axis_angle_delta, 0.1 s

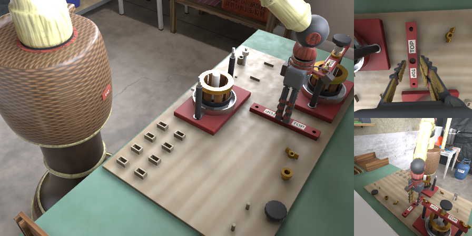R 792 61 823, 0 0 -100, -37 -93 1, 43. Camera 663 -780 1530, -19 70 -69, 96 26 0

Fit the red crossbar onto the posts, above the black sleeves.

position: 0.0 0.1 -1.7
